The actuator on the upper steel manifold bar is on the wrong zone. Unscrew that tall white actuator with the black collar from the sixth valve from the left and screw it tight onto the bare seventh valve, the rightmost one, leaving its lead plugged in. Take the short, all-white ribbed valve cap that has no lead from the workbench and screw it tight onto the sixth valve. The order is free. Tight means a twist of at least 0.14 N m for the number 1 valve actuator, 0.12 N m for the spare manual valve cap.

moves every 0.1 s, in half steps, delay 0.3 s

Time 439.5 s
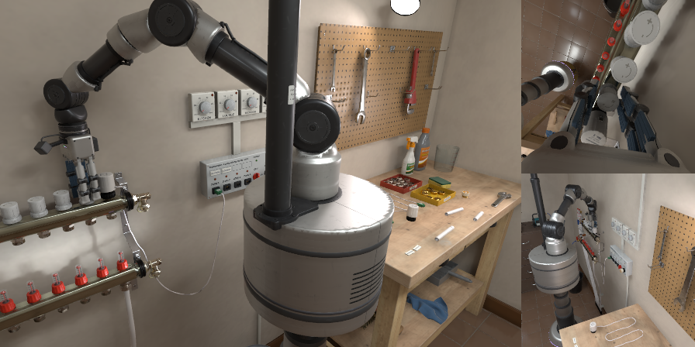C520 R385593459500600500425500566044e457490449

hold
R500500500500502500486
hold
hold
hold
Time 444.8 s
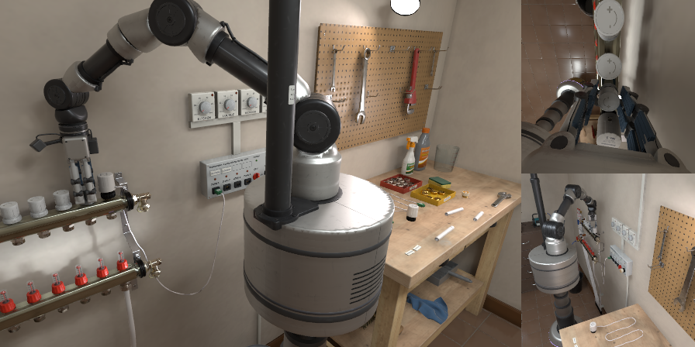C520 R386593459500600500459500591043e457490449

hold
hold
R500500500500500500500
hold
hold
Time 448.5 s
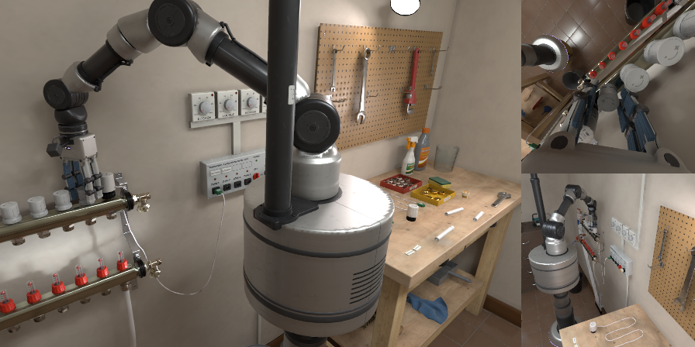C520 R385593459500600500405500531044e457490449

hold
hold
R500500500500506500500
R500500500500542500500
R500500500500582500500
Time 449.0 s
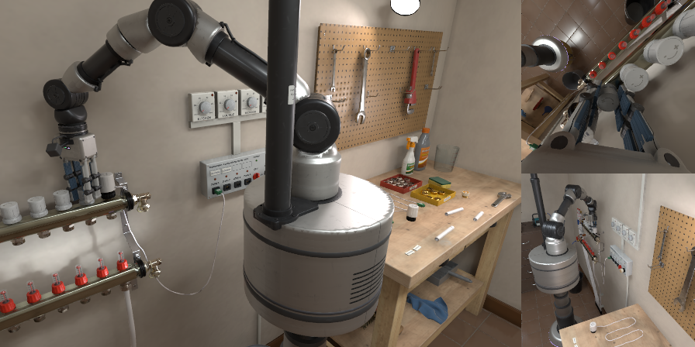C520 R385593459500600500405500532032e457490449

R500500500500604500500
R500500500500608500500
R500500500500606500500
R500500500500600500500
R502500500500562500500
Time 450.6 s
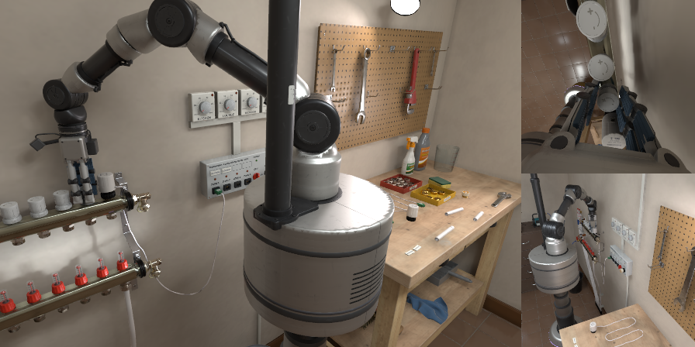C520 R386594459500600500467500594043e457490449

R500500500500432500500
hold
hold
hold
R500500500500500500486
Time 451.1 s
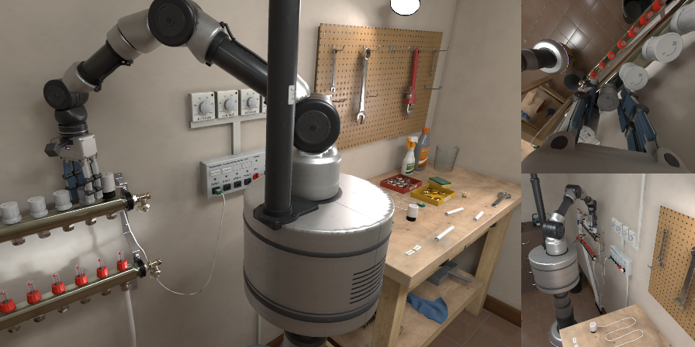C520 R386594459500600500406500534044e457490449

hold
hold
hold
hold
hold
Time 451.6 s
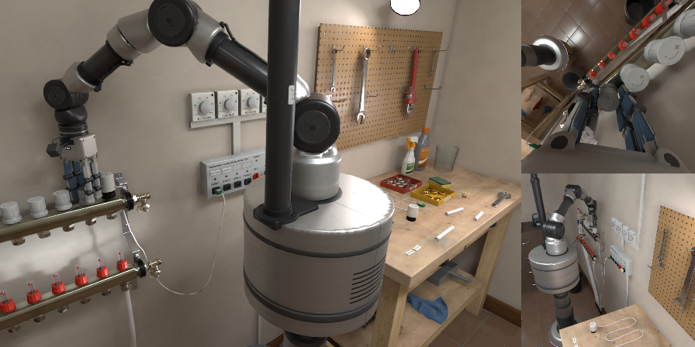C520 R386594459500600500405500532038e457490449

R500500500500524500500
R500500500500564500500
R500500500500594500500
R500500500500604500500
R500500500500608500500
R500500500500608500500
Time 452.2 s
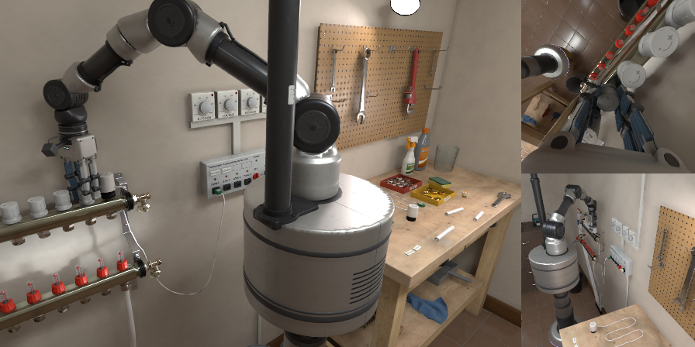C520 R385594459500600500410500544032e457490449

R500498500500584500500
R500498500500542500500
hold
hold
R500500500500462500512
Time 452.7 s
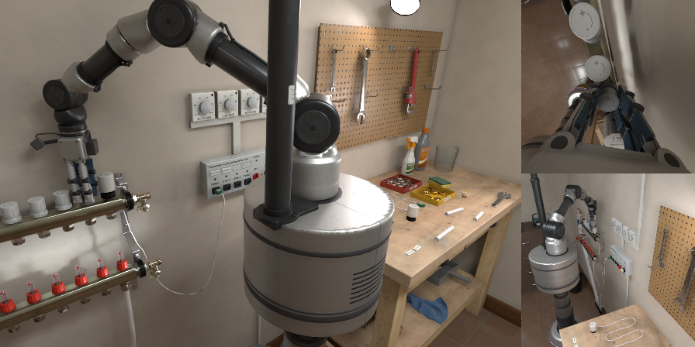C520 R385594459500600500487500599032e457490449

R500500500500424500500
R500500498500400500500
R500500498500392500500
R500500500500388500500
R500500500500394500500
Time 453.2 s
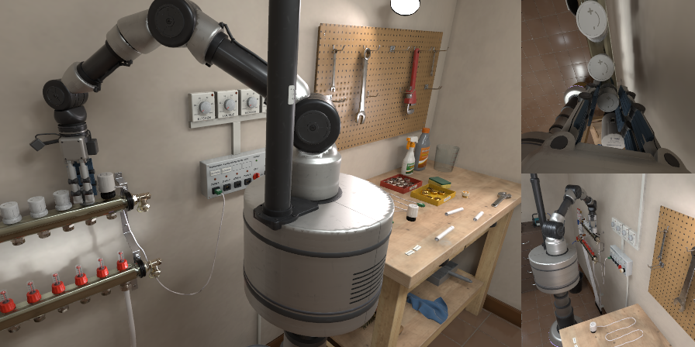C520 R385594459500600500466500594038e457490449

R500500500500432500500
R500500500
hold
hold
R500500500500500500486
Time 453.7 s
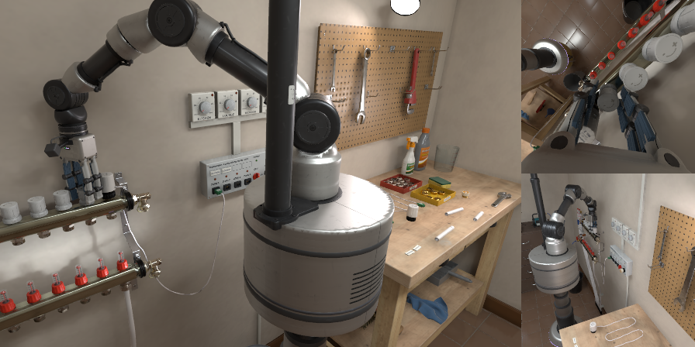C520 R385594459500600500406500533044e457490449

hold
hold
hold
hold
hold
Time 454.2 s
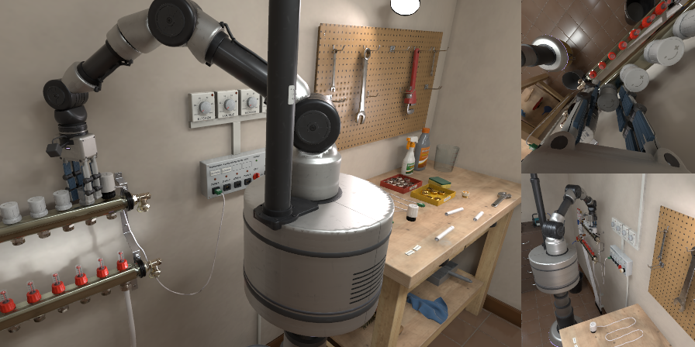C520 R385594459500600500405500532035e457490449

R502500500500524500500
R502500500498566500500
R502500500498594500500
R502500500500604500500
R502500500500606500500
R502500500500608500500
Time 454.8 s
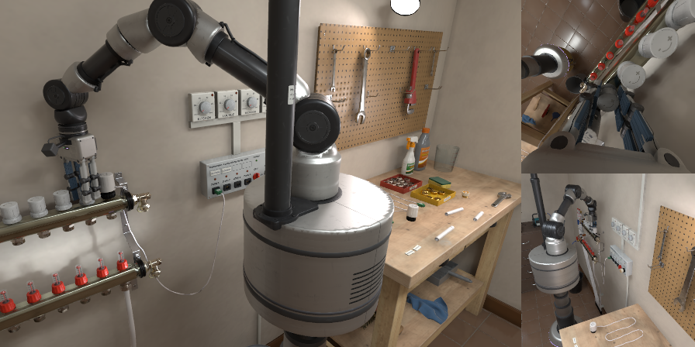C520 R385594459500600500414500551032e457490449

R502500500500586500500
R502500500500542500500
hold
hold
R502500499500462498512
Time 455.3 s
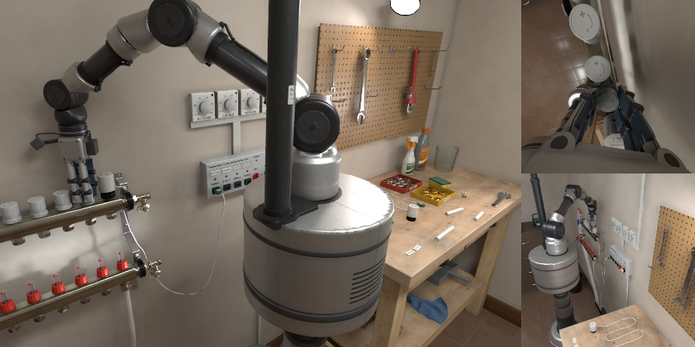C520 R385594459500600500488500599032e457490449

R502500499500422498500
R500500500500398500500
R500500500500392500500
R500500500500388500500
R500500500500394500500
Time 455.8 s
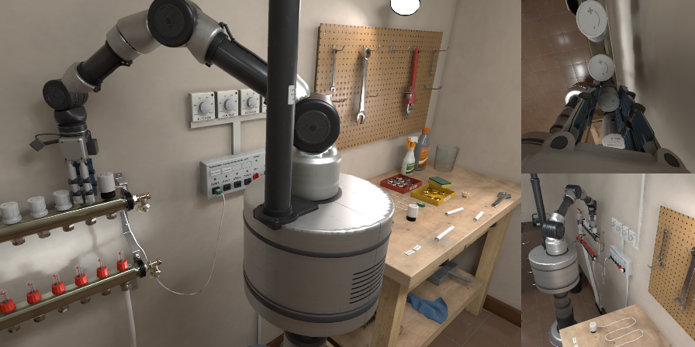C520 R386594459500600500475500597035e457490449

R500500500500434500500
R500500500500474500500
hold
hold
R500500500500502500486
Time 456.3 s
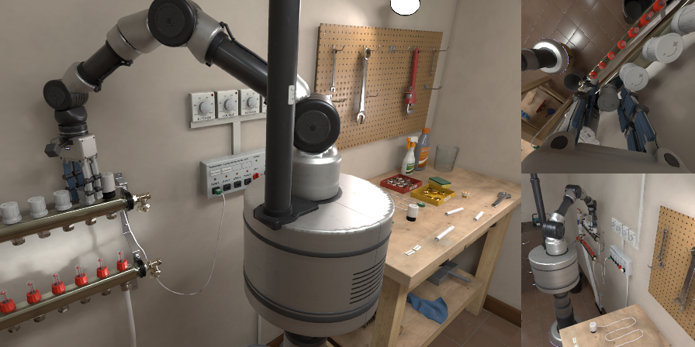C520 R386594459500600500407500536044e457490449

hold
hold
hold
hold
hold
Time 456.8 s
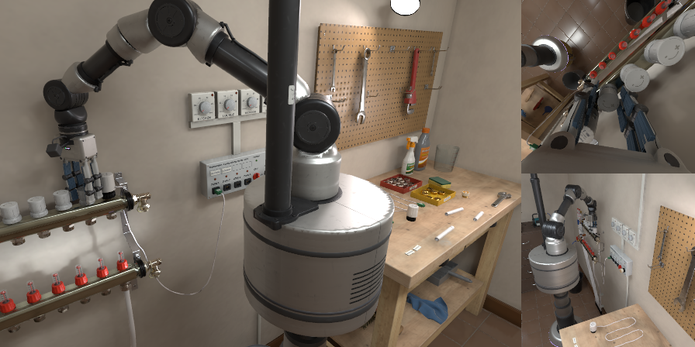C520 R386594459500600500405500532040e457490449

R500500500500506500500
R500500500500542500500
R500500500500582500500
R500500500500602500500
R502500500500608500500
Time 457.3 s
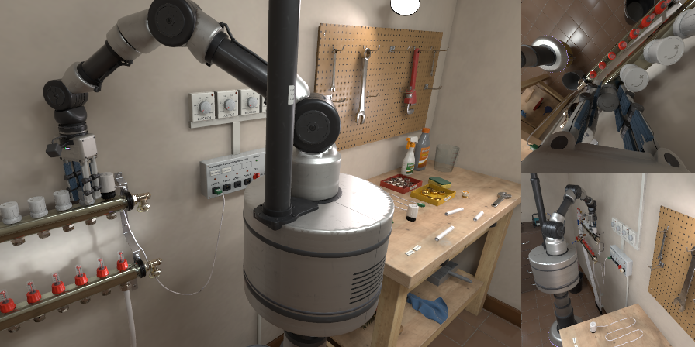C520 R385594459500600500406500534032e457490449

R502500500500606500500
R502500500500600500500
R502500500500564500500
R502500500500524500500
hold
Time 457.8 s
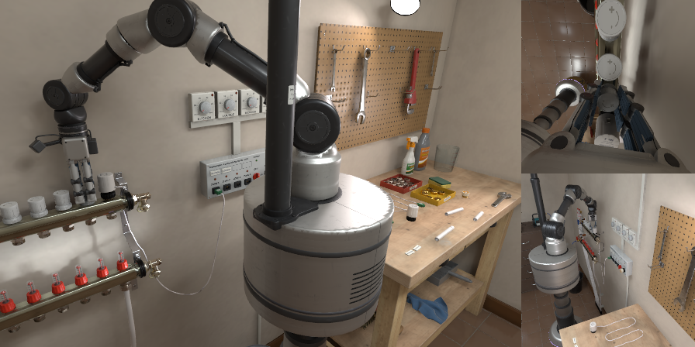C520 R385594459500600500456500590032e457490449

hold
R502500499500462500512
R502500499500422500500
R502500500500398500500
R498500500500390500500
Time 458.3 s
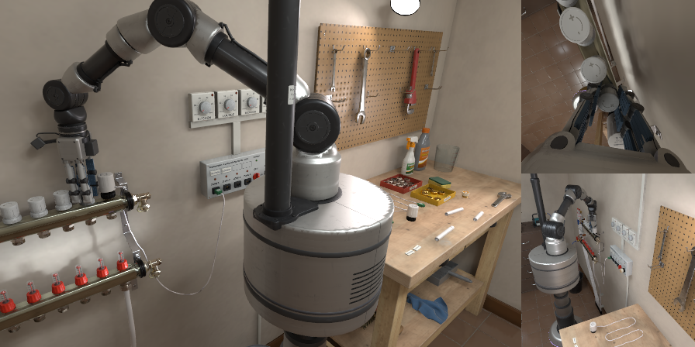C520 R385594459500600500493500600032e457490449

R498500500500386500500
R500500500500394500500
R500498500500432500500
R500500500500474500500
hold
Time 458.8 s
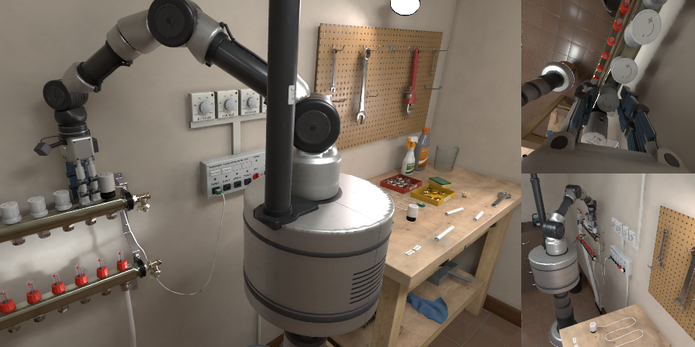C520 R385594459500600500419500559044e457490449

hold
R500500500500500500484
hold
hold
hold
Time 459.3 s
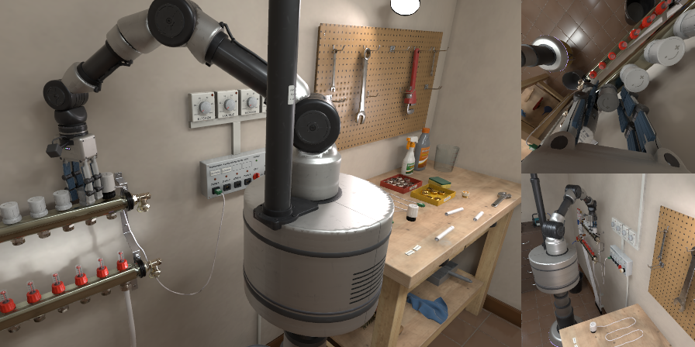C520 R385594459500600500405500532044e457490449

hold
hold
R502500500500508500500
R502500500500544500500
R502500500500582500500
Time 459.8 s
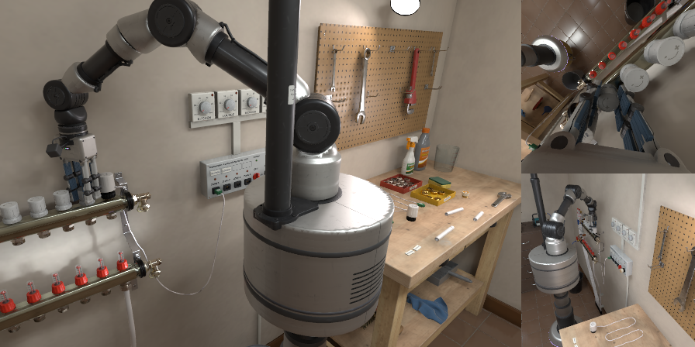C520 R385594459500600500405500532032e457490449

R502500500500602500500
R502500500498608500500
R502500500500606500500
R502500500500602500500
R502500499500564500500
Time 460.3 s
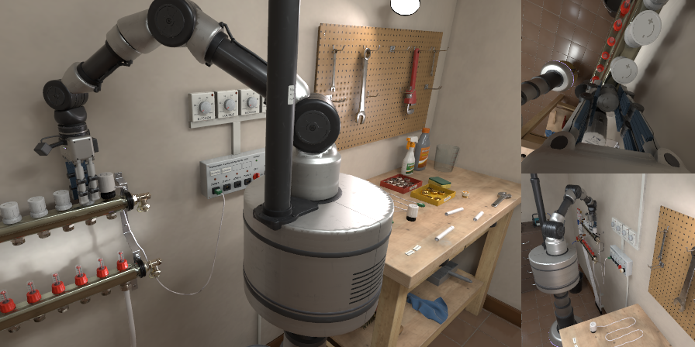C520 R385594459500600500425500566032e457490449

R502500499500524500500
hold
hold
R502500499500462500512
R502500499500422500500
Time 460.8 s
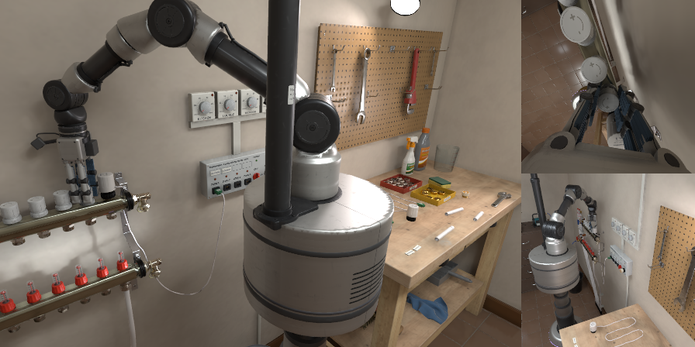C520 R385594459500600500492500600032e457490449

R502500499500398500500
R498498500500390500500
R498500501500386500500
R500500500500394500500
R500500500500432500500
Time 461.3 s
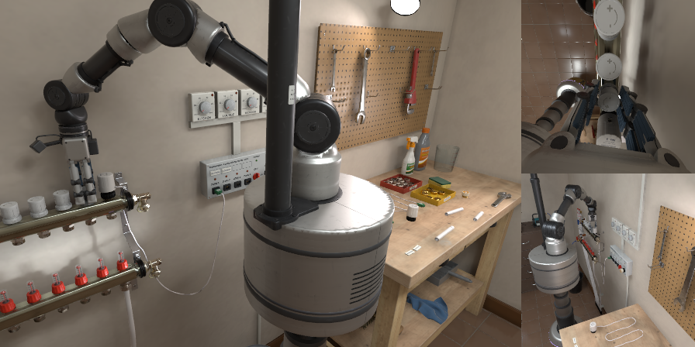C520 R386594459500600500450500586044e457490449

R500500500
hold
hold
R500500500500500500484
hold
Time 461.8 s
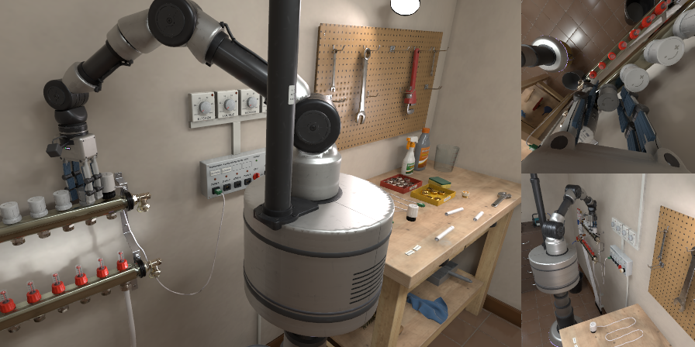C520 R385594459500600500405500532044e457490449

hold
hold
hold
hold
R500500500500508500500
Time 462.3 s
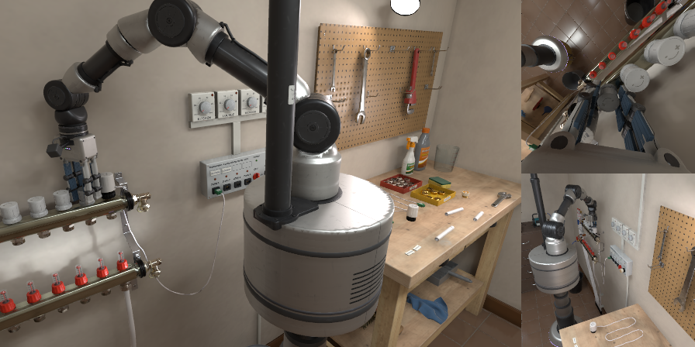C520 R385594459500600500405500532033e457490449

R500500500500544500500
R500500500500582500500
R500500500500602500500
R500500500500604500500
R502500500500604500500
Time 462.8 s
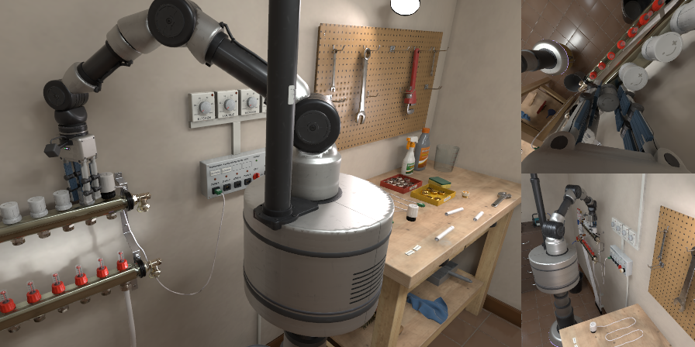C520 R385594459500600500410500544032e457490449

R502500500500598500500
R502500500500566500500
hold
hold
hold
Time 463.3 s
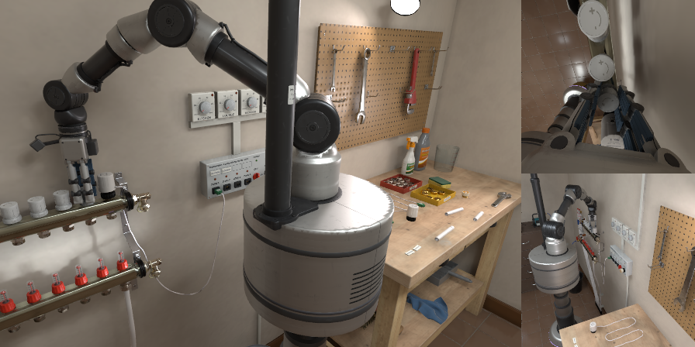C520 R385594459500600500481500598032e457490449

R502500500500462500512
R502500500500424500500
R502500500500400500500
R498498500500390500500
R498500500500386500500
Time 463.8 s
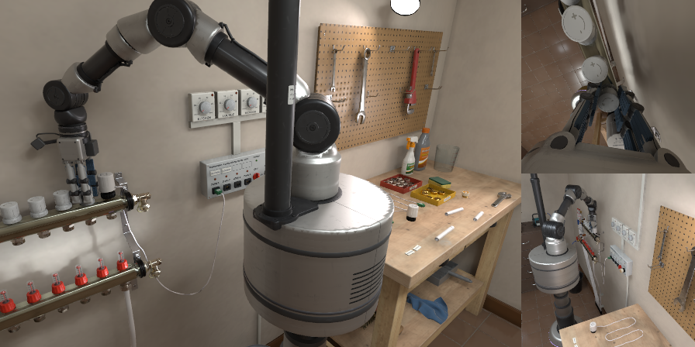C520 R385594459500600500483500599032e457490449

R500500500500394500500
R500500500500432500500
hold
hold
R500500500500500500500
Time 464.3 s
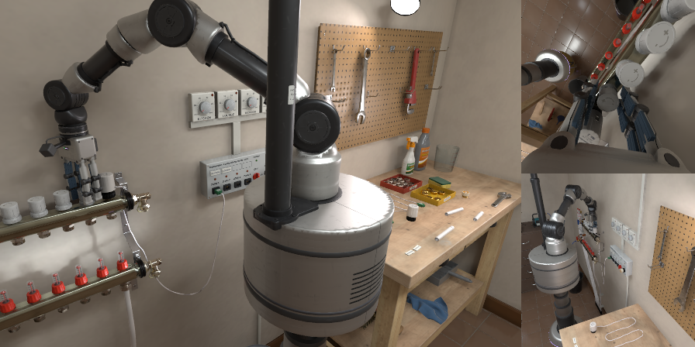C520 R385594459500600500414500550044e457490449

hold
hold
R500500500500500500484
hold
hold
hold
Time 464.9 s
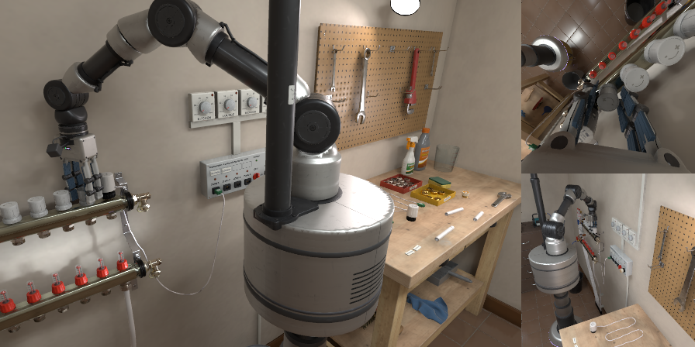C520 R385594459500600500405500532044e457490449

hold
hold
R500500500500508500500
R500500500500544500500
R500500500500582500500
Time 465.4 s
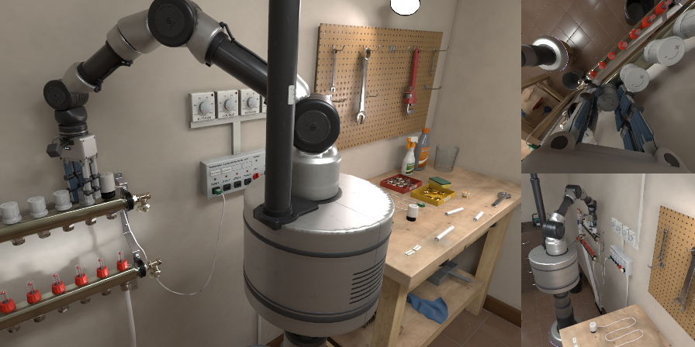C520 R385594459500600500405500532032e457490449

R500500500500602500500
R500500500500608500500
R500500500500608500500
R500500498500604500500
R500500500500568500500
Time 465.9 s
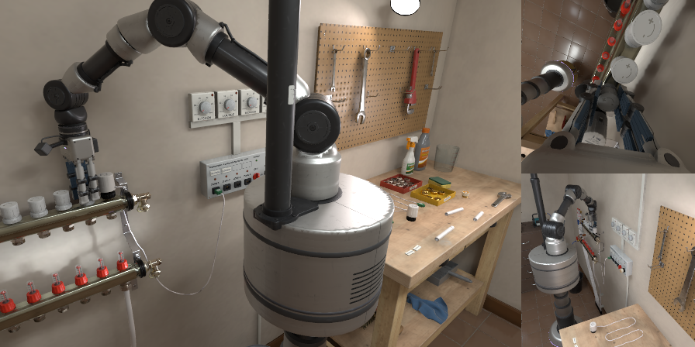C520 R385594459500600500432500573033e457490449

hold
hold
hold
R500500498500502500518
hold
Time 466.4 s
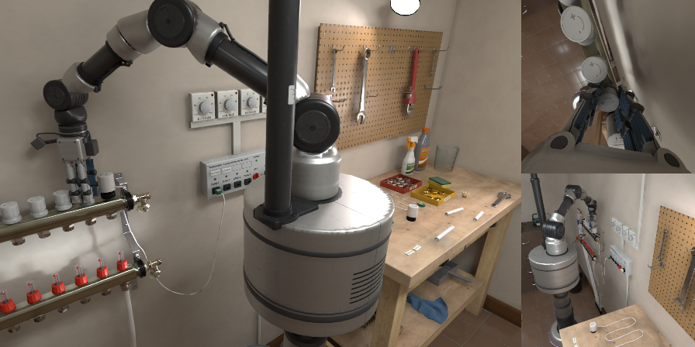C520 R385594459500600500491500600032e457490449

hold
hold
hold
hold
R500480502
